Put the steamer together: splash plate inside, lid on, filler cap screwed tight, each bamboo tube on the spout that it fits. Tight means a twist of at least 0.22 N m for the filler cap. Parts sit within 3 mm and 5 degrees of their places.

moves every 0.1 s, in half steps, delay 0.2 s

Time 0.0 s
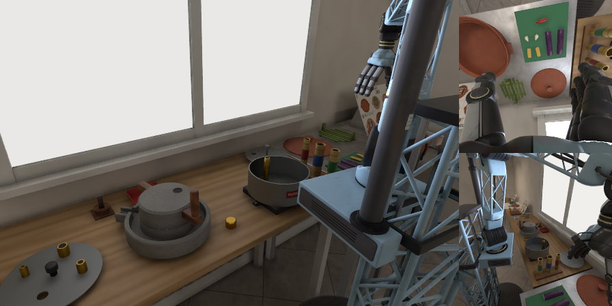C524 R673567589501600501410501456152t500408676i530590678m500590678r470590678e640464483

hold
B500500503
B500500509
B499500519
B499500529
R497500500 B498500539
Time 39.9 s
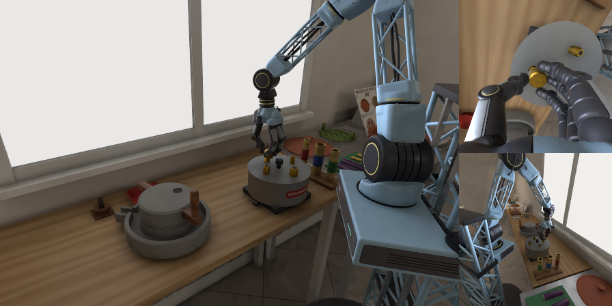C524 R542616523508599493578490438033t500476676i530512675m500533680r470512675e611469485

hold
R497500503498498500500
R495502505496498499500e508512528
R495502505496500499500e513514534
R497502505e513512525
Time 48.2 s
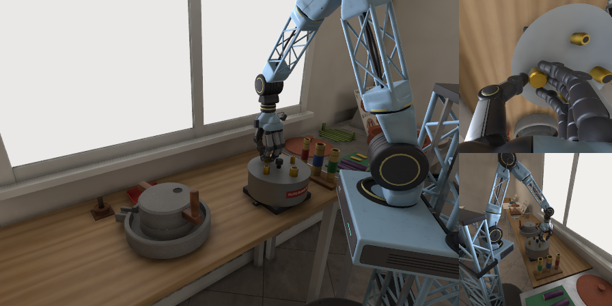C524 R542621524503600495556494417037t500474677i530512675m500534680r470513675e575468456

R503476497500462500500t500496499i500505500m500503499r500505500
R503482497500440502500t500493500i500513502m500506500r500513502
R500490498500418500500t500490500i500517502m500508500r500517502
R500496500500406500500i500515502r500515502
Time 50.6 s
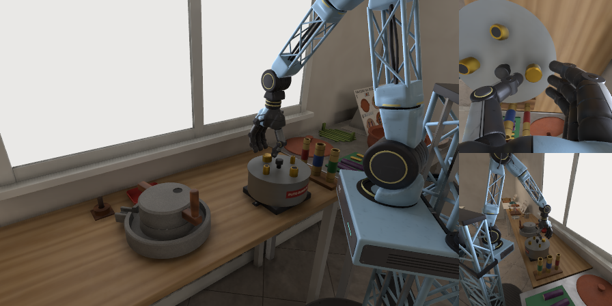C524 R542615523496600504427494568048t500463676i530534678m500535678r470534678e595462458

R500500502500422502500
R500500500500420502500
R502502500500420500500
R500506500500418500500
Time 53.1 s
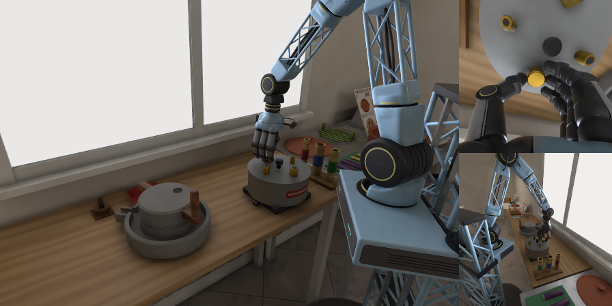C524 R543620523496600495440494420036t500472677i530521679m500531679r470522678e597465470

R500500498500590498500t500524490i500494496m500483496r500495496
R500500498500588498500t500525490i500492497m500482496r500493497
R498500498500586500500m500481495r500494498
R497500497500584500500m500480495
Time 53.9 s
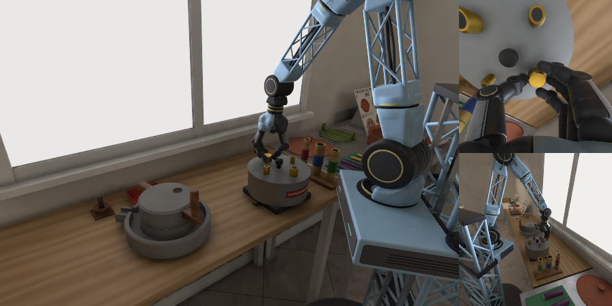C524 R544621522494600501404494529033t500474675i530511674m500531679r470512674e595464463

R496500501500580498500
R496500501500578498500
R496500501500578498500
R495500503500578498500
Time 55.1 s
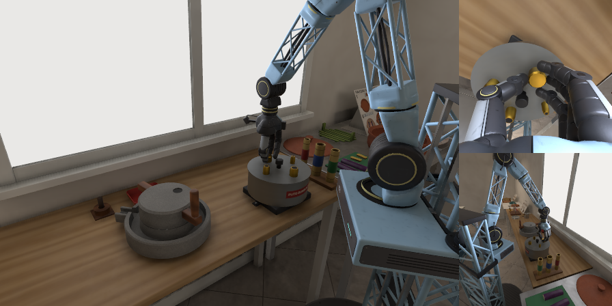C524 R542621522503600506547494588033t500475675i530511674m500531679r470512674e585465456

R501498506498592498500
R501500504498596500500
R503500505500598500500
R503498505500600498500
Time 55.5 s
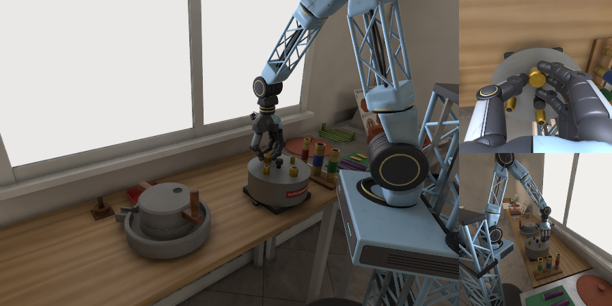C524 R541621522506600502591494541033t500475675i530511674m500531679r470512674e579466454

R505500503500602498500
R505500503500604500500e480506496
R506498501500606500500
R506500501500600500500
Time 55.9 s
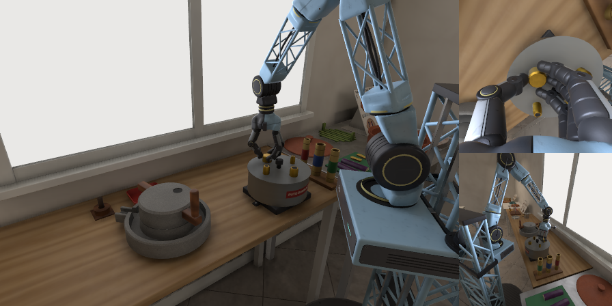C524 R541621523506600498595494470033t500475675i530511674m500532679r470512674e573468453

R504500499500586498500
R505498497500560500500
R505500497498530500500
hold
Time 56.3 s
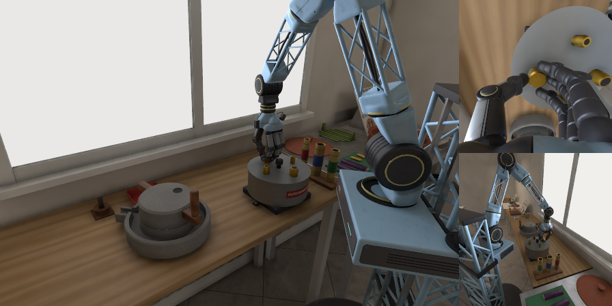C524 R542621524504600495556494417033t500475675i530511674m500532679r470512674e568469451

hold
hold
R503498497t500511496m500488497
R503496497t500501500m500500501e498500489
R503494495t500499500i500501500m500501500r500501500e495500485
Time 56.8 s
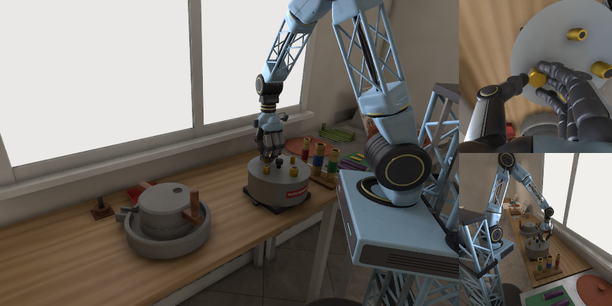C524 R542621524503600494549493413033t500475675i530511674m500532679r470512674e567470451

R501490496500496500500e497498485
R501482496500490500500t500501499i500502500m500501499r500502500
R502476498500480500500t500501499i500502500m500502500r500502500
R502476498500460500500t500496500i500506501m500505500r500506501
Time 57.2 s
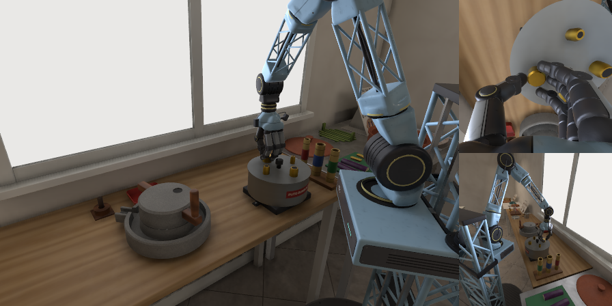C524 R542620523503600494550493413037t500472676i530512674m500533679r470512674e566470449

R502482500500438500500t500491500i500516502m500507499r500515502
R500490500500418500500i500518503r500517503
R500496500500404500500i500515502m500502499r500514502
R500498498500398502500t500497500m500499500r500509502
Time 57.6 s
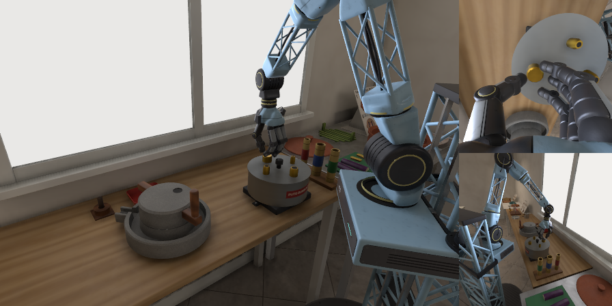C524 R542615523504600495571493430044t500470676i530518675m500537679r470519675e572468448

R500500498500398502500i500504501m500498500
R500500498500400502500m500497500
R500500500500404500500m500497500
R500500500500406500500i500501500m500497500
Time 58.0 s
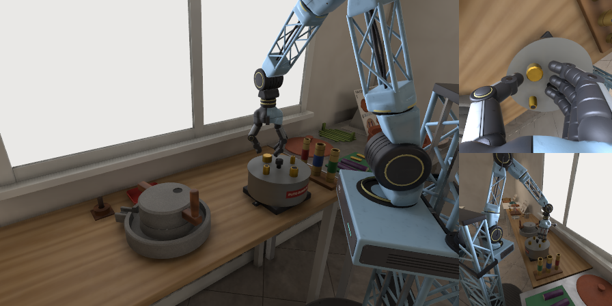C524 R543615523506600499600494494051t500464676i530533677m500538678r470533678e578466450

R500500500500408502500
R500498498500408502500
R502498500500410502500
R502500498500414500500
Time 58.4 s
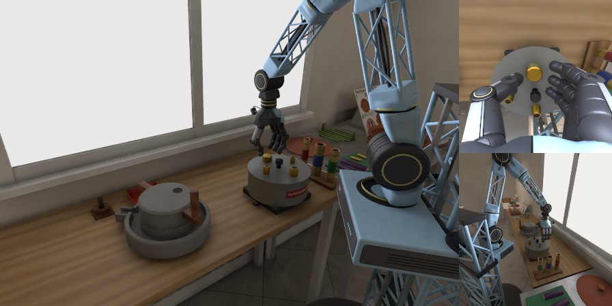C524 R542615523505600503580494560048t500464676i530534678m500535678r470534678e583464451

R500500500500416500500
R500500500500416502500r500501500
R502500500500418502500
R502500500500420502500
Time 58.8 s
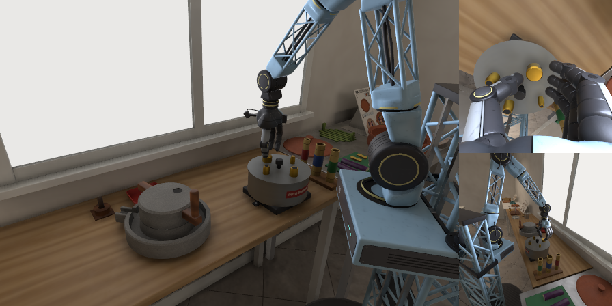C524 R543615523502600506529494596048t500464676i530534678m500535678r470534678e588463452

R500500500500420500500
R500500500500420500500
R500498500498422500500
R502498500498422502500
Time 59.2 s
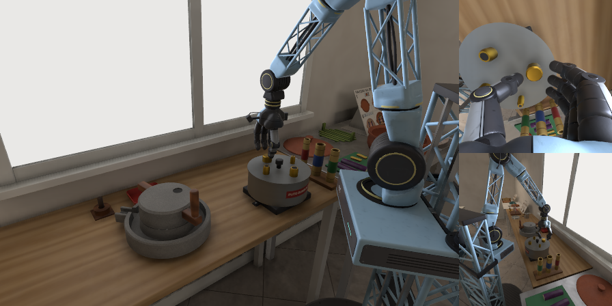C524 R543615523498600506470494595048t500464676i530534678m500535678r470535678e591462454

R502500500500422502500
R502500500500422502500
R500500500500422500500
R500500502500422500500
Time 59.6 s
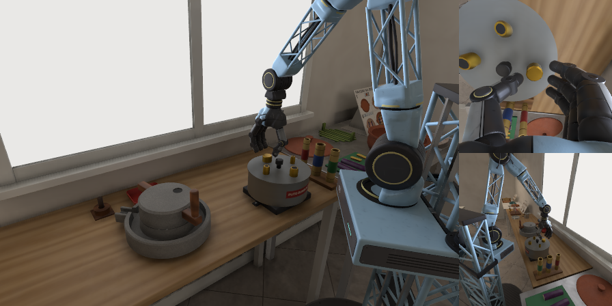C524 R543615523495600504423494564048t500464676i530534678m500535678r470535678e594462456

R500500500500422500500
R500502500500420502500
R500506500500420502500
R500508502500420500500
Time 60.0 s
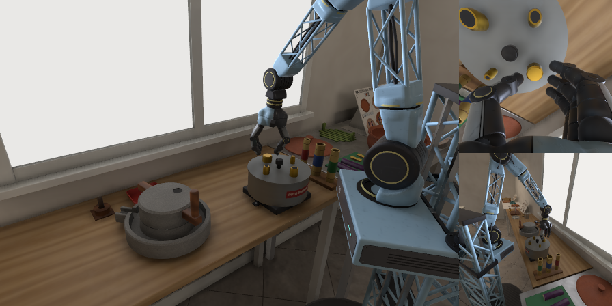C524 R543615523494600501401494512048t500464676i530534678m500535678r470535678e595462458

R500510502500418500500
R500514500498414500500
R500518500498414502500
R500518502500420502500
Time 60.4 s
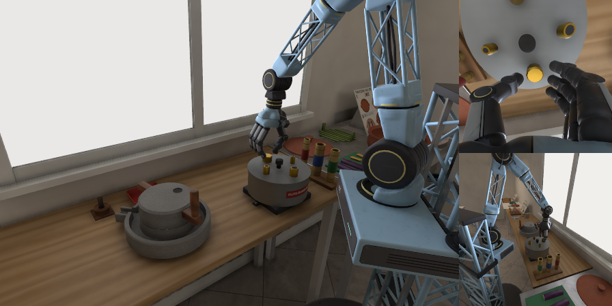C524 R543616523495600497411494455048t500464676i530534678m500535678r470535678e594463461

R500514500500430502500
R500510500500458500500
R500508500500484500500
hold
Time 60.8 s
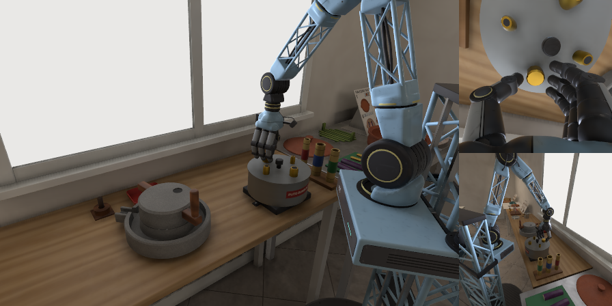C524 R543620523497600494450493414048t500464676i530534678m500535678r470535678e593465467

hold
hold
hold
hold
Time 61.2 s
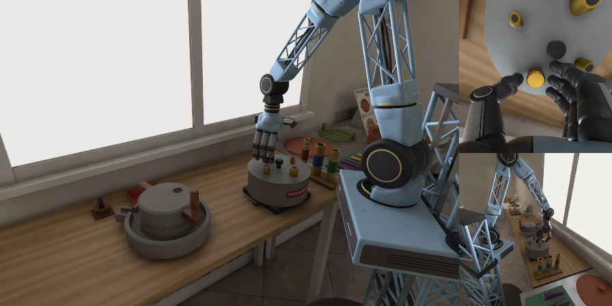C524 R543621523497600494457493410048t500464676i530534678m500535678r470535678e593465468

R500498500500504500500t500503500i500497500m500497500r500497500
R500498502500506500500t500506500i500493500m500493500r500493500
R500500502500508500500t500510500i500490500m500490500r500490500
R500500500500512500500t500511500i500489500m500489500r500489500
R500500500502532500500t500511500i500489500m500501500r500489500
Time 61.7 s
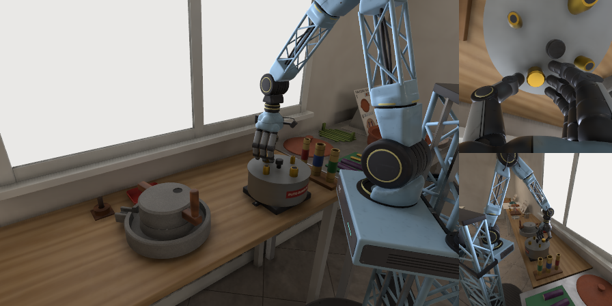C524 R543621523497600494454493412040t500467675i530530678m500531678r470530678e593465467

R502500498502556500500t500498500i500489500r500489500
R500502498500576498500t500508497i500499499m500492498r500499499
R501502496500586498500t500517493i500497497m500485496r500497497
R500500498500588500500t500525490i500495496m500482495r500495496
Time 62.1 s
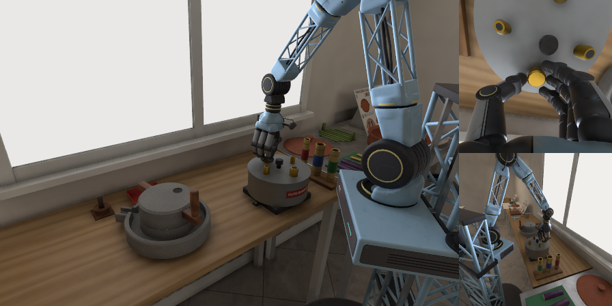C524 R543621523495600496430494429037t500471676i530517678m500532679r470518678e593465466

R501500496500586500500
R499500496500584500500t500524491i500495499m500481495r500495499
R497498497500584500500
R495498497500582498500
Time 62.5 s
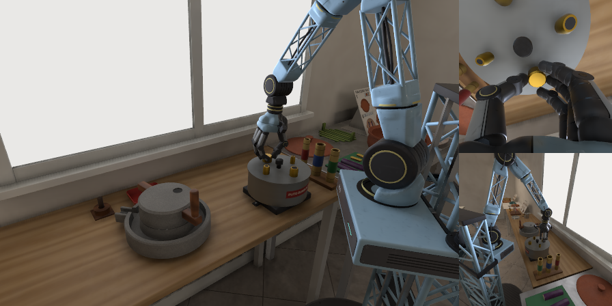C524 R544621523494600499402494483033t500474675i530513674m500531679r470513674e592464463

R495500497500582498500t500522492
R494500499502580498500m500479494
R494500499502580500500
R494500501500578500500
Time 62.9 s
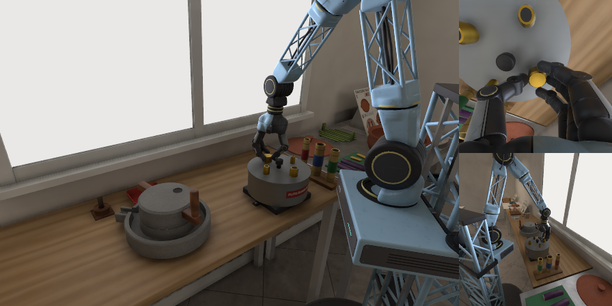C524 R544621522494600503410494542033t500475675i530511674m500531679r470511674e590464459

R494500501500580500500
R493500503500580498500
R493500503500582498500
R493500503500582500500
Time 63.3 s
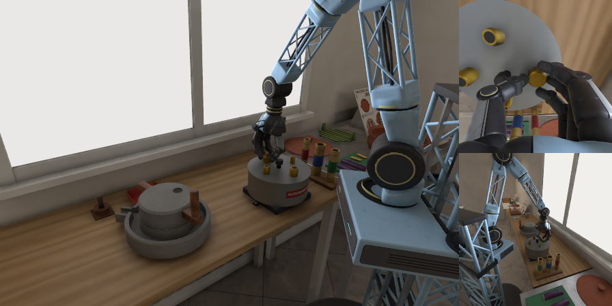C524 R543621522496600505447494585033t500475675i530511674m500531679r470511674e588464456

R495500505500584500500
R495500505500584498500
R495500505500586498500
R497500505502590500500
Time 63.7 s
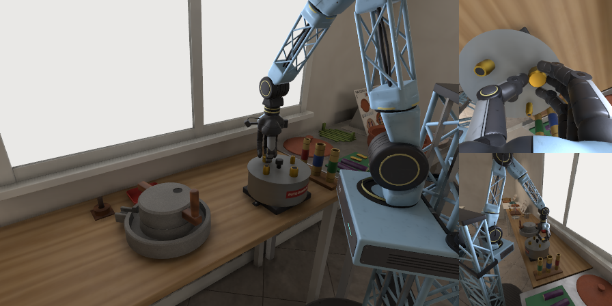C524 R543621521500600506505494600033t500475675i530511674m500531679r470511674e584464454

R499500506502592500500
R499500506500594498500
R498500508500598498500
R501500506500600500500
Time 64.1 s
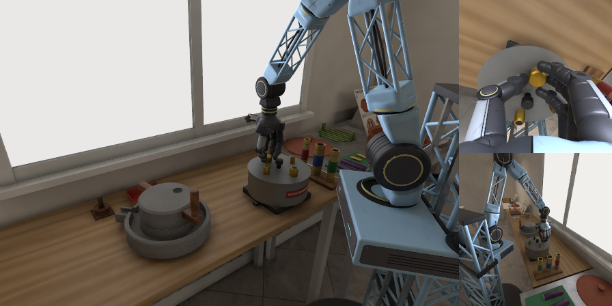C524 R542621522504600505564494576033t500475675i530511674m500532679r470511674e578466451

R503500507500602500500
R503500507500604500500
R503500505500606498500
R505500505500610498500
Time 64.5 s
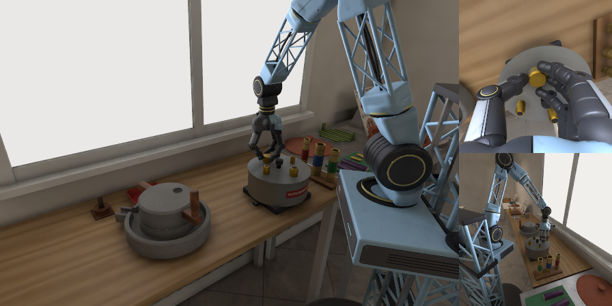C524 R541621522506600501599494514033t500475675i530511674m500532679r470511674e570468448

R505500503500612500500
R506500501500606500500
R506500499498590500500
R504500499498566498500
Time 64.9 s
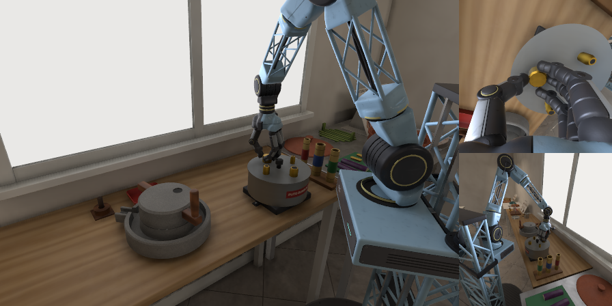C524 R541621523504600497579495439033t500476675i530511674m500532679r470511674e560473444

R505500497500534500500
R503500497500512500500
hold
hold
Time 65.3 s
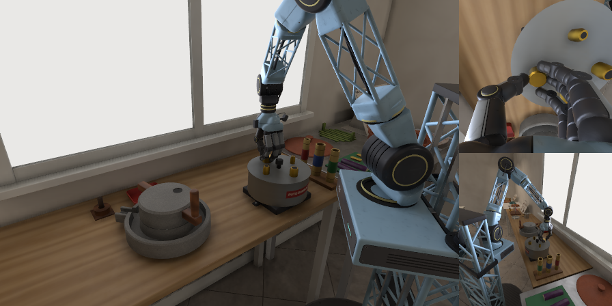C524 R542621524503600495550495413033t500476675i530511674m500532679r470511674e554476441

Rt500512496m500486497
R503498497t500502500m500497500
R503494497t500499500i500501500m500501500r500501500
R503490497500496500500
R503480497500490500500t500500499i500502500m500501499r500502500
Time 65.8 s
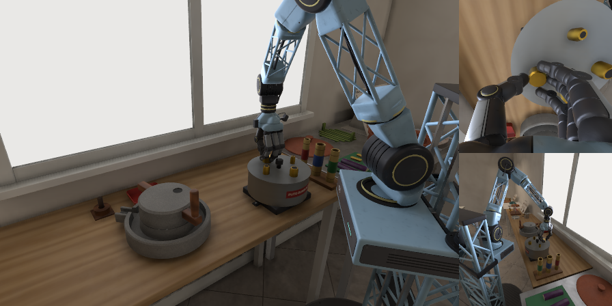C524 R542621524503600495549494413034t500475676i530511674m500533679r470511674e554476441

R503474497500482500500i500502500m500502500r500502500
R503474497500460500500t500497499i500505500m500504500r500505500
R502482498498438500500t500492500i500514502m500506499r500514502
R500490500498414500500t500490500i500519503m500507499r500518503
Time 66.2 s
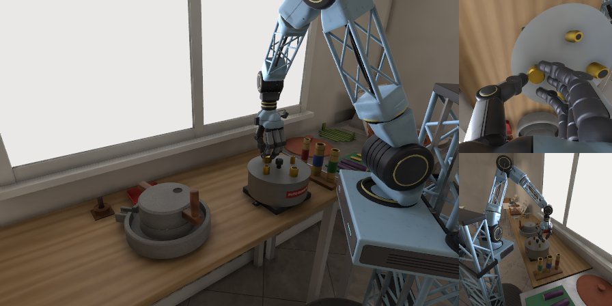C524 R542617523503600495555494417037t500474675i530513674m500534679r470513674e558474439

R500496500500398500500i500516503m500504499r500516503
R500498500500392500500i500510502m500501500
R500500498500392500500m500498500r500505501
R500500500500394500500m500497500
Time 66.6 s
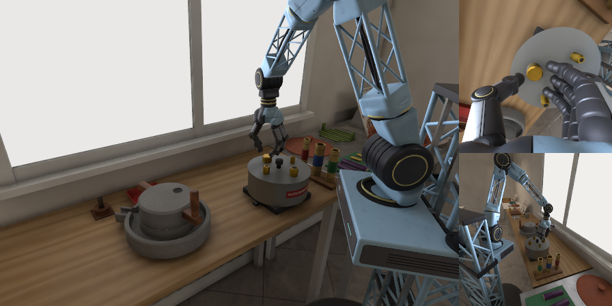C524 R543615523506600497592494460052t500465675i530530677m500540678r470529677e567469442

R500500498500398502500i500501500m500496500
R500498498500400502500
R500498500500404502500m500497500
R500500500500406500500
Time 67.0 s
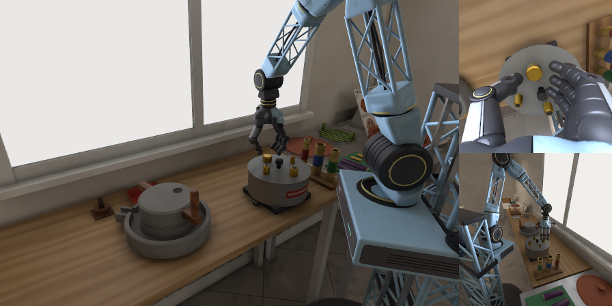C524 R543615523506600502593493536051t500463675i530534678m500538678r470534678e575466446

R502500500500410500500m500498500
R502500498500412500500
R500498500500414502500
R500500500500416502500
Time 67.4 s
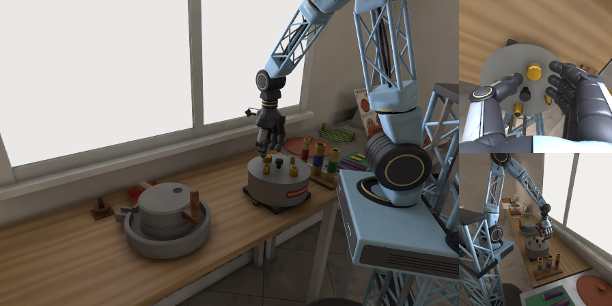C524 R543615523504600506549493587049t500463675i530534678m500535678r470534678e582464448

R500500500500418502500
R502500500500420500500
R502500500498422500500
R500500500498422500500
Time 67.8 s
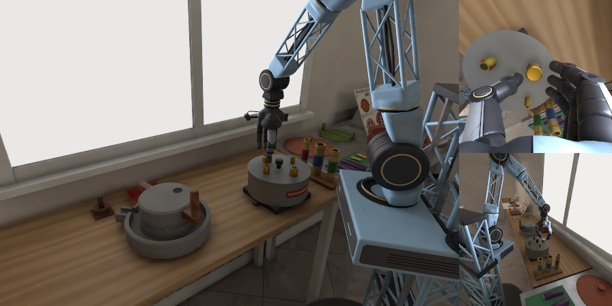C524 R543615523499600507490493599048t500463675i530534678m500535678r470534678e588463451

R500500500500422500500
R500498500500422502500
R502498500500422502500
R502500502500422500500
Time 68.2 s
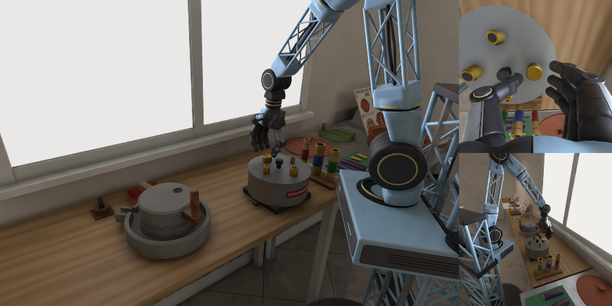C524 R543615523496600505438494578048t500463675i530534678m500534678r470534678e590462453

R500504500500422500500
R500508500500422500500
R500510500498422500500
R500514500498422500500
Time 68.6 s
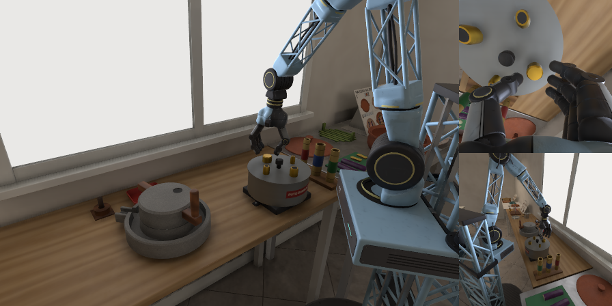C524 R543615523494600503405494532048t500463675i530534678m500534678r470534678e592462455

R500518502500420502500
R500518502500422502500
R502516500500426500500
R500514500500442500500
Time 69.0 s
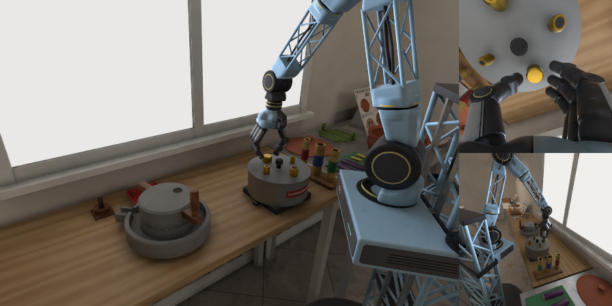C524 R543618523494600499403494475048t500463675i530534678m500534678r470534678e591463459

R500510500500468500500
hold
R500502500
hold
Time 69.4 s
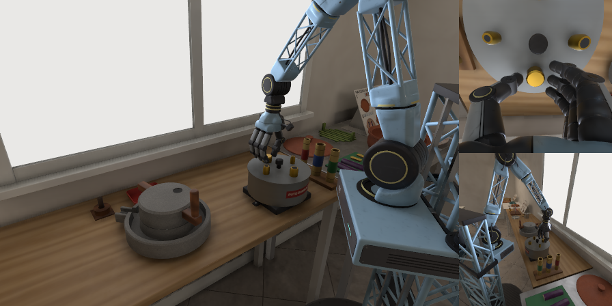C524 R543621523495600496421494439048t500463675i530534678m500534678r470534678e590465463

hold
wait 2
R500500500500504500500t500502501i500497500m500496500r500497500
R502502502500506500500t500506501i500493500m500493500r500494500
R502502500500506500500t500509500i500490500m500490500r500491500
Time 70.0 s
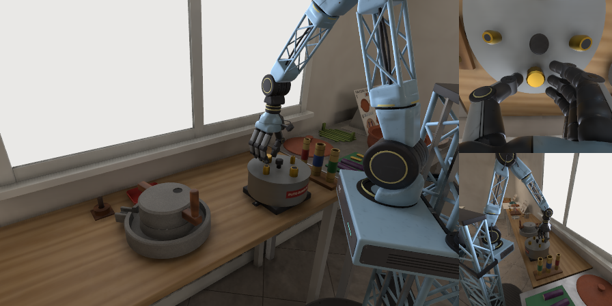C524 R543621523495600496421494438048t500463675i530534678m500534678r470534678e590465463

R502500500500510500500t500511500i500489500m500489500r500489500
R500500500500530500500t500512500i500489500m500500499r500488500
R502500500500552500500t500501500i500493500m500497499r500493500
R500500498500570500500t500508497i500499499m500491497r500499499
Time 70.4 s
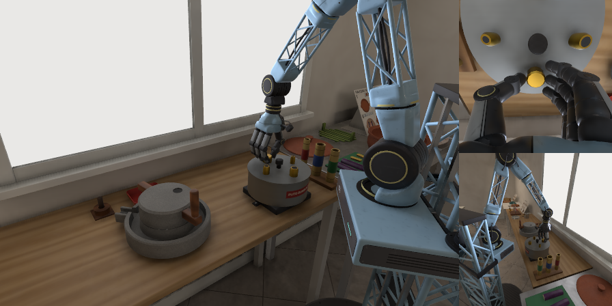C524 R543621523495600497418494443036t500470676i530525678m500529679r470526678e590465463

R499500496500580500500t500516493i500496497m500484496r500497497
R501500496500584500500t500525490i500493496m500482495r500493496
R498500498500584500500m500482495r500494497
R497500497500582500500i500494498m500479494r500494498
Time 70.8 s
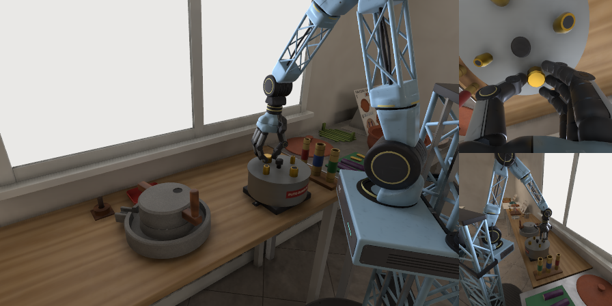C524 R543621523494600499401494485034t500472676i530518677m500530679r470519677e589464461

R494498499500582500500
R494498499500582498500i500498500r500498500e482500478
R494500499500582498500
R494500501500582498500
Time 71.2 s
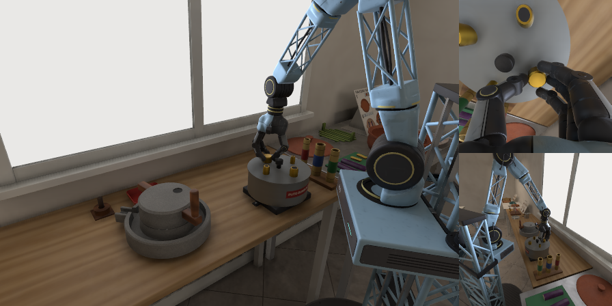C524 R544621522494600502410493544033t500474675i530511674m500531679r470512674e588464458

R496498501500582500500
R496500501500582500500
R495500503500584498500
R495500503500578498500
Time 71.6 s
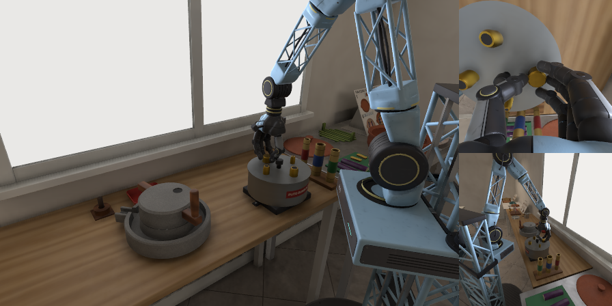C524 R543621522496600505451494587033t500474675i530510674m500531679r470511674e584464454

R495500503500568498500
R497500503500558500500
R497502505500546500500e474508486
R499502506500540500500
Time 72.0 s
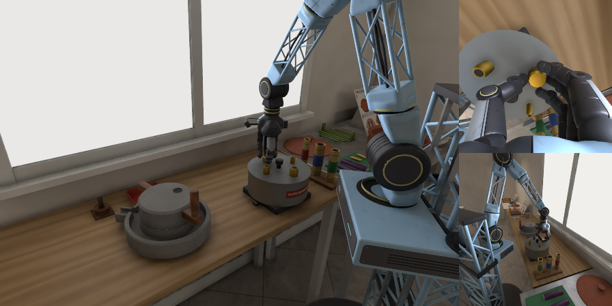C524 R543621522500600506504494600033t500474675i530510674m500531679r470511674e579465450

R499504506500538500500
R499504506500538500500
R499502504500536498500
R499502506500536498500
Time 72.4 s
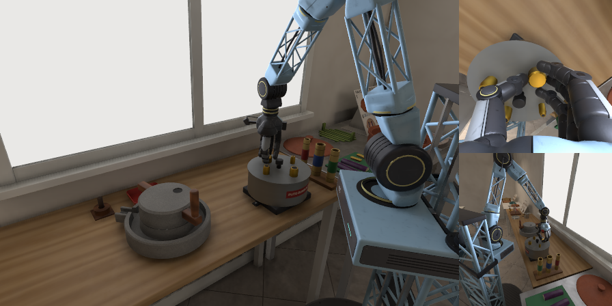C524 R542622522502600506535494593033t500475675i530510674m500531679r470511674e575467448

R499502506500538500500
R501502506500538500500
R501502504500538500500
R501502504500538500500
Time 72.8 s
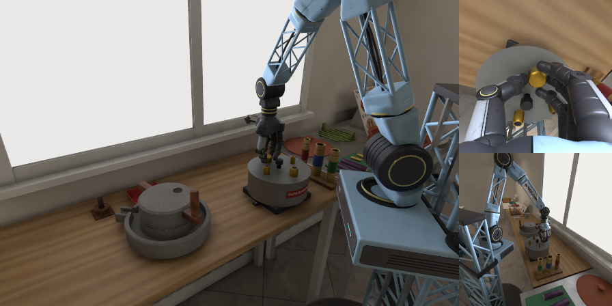C524 R542622522503600505559494581033t500475675i530510674m500531679r470511674e571468446

R501502506500538500500
R501502506500538500500m500476493
R501502506500538500500
R503500505500532500500
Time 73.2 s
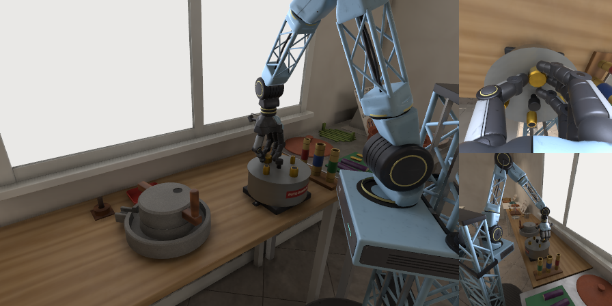C524 R542622522504600504578494562033t500475675i530510674m500532679r470511674e567469444

R503500505500522498500
R503500503500516498500
R500500500500498500500
hold
